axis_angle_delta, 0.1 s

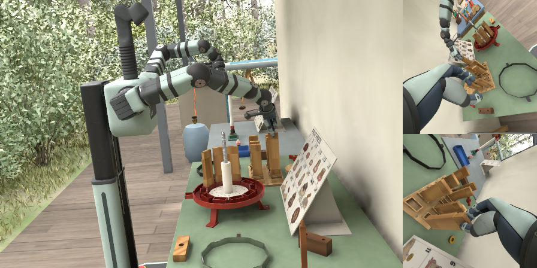R 631 -14 233, 24 -5 -97, 9 100 -3, 7, tips 13 29 104, 20 48 105, 6 48 105, -8 34 48. L 426 349 385, 0 0 -100, -36 93 0, 30, tips 12 -18 104, 20 -60 105, 6 -61 105, -8 -34 55. Base. Camera 466 -1730 686, -8 97 -24, 99 5 -10

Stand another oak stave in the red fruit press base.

right position: -1.5 -4.0 1.8; rotation: -0.25 0.29 -0.92 12.8; gripper: 0.0; thumb: 0.1 1.6 -0.5; index: -0.2 -0.8 -0.3; middle: -0.1 -0.7 -0.3; ring: 0.0 0.0 0.0
left position: 0.0 -0.1 0.0; gripper: 3.0; thumb: 0.0 0.0 0.0; index: 0.0 0.1 0.0; ring: 0.0 0.0 0.0
base: 0.0 0.0 0.0
